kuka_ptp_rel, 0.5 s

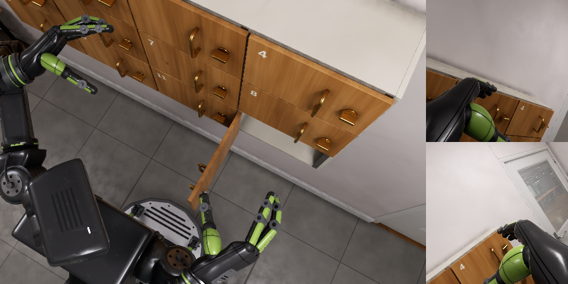R joints 50 118 42 128 94 -82 125, 212 -281 1535, 92 38 -13, 40 -85 35, 96, tips 15 -12 123, 21 106 124, 4 106 125, -13 107 122, -28 104 102. L joints 107 37 -25 120 72 -84 107, 321 70 1533, 30 -92 -25, -89 -17 -42, 96, tips 15 12 123, 21 -106 124, 4 -106 125, -13 -107 122, -28 -104 102. Torso joints 454. Camera 112 -298 2163, 26 15 -95, 48 -87 -1

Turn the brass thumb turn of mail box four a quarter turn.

R: PTP_REL {A1 -0.92, A2 -6.57, A3 -1.59, A4 -0.59, A5 -2.53, A6 3.91, A7 -21.62}
R: GRIP(73.1)
R: SET_thumb({thumb_x 0.1, thumb_y 17.4, thumb_z 1.7})
R: SET_index({index_x -0.1, index_y -17.1, index_z 1.8})
R: SET_middle({middle_x 0.0, middle_y -15.2, middle_z 0.1})
R: SET_ring({ring_x 0.0, ring_y -14.5, ring_z 0.2})
R: SET_little({little_x 0.0, little_y -9.0, little_z 5.0})
L: PTP_REL {A1 0.03, A2 -0.07, A3 -0.06, A4 -0.02, A5 -0.05, A6 0.00, A7 0.03}
